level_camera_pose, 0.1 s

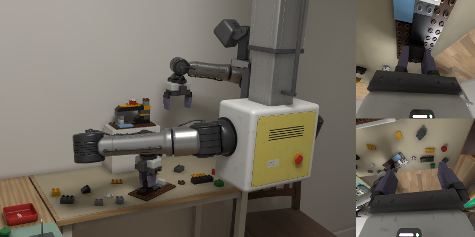R 18 424 1919, 0 100 0, 85 0 52, 94. L -87 685 1673, 1 100 0, 81 0 -58, 30. Base. Camera 734, 1 24 97, 100 -5 0
R504606730500600500585500552094 L478671668501600500581500442030 B500500500

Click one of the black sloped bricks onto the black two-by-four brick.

L478672668501600500581500442000
